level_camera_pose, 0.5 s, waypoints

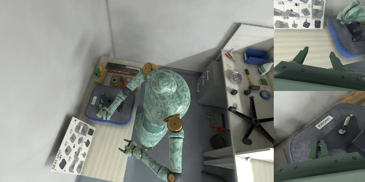R -331 1431 545, -57 63 53, 68 0 73, 10. L -65 1331 193, -67 64 38, 50 1 87, 72. Base. Camera 1517, 4 88 47, 100 -4 0
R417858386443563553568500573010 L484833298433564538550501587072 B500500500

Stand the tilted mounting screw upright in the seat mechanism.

R417858386444563553569499573028 B500500501
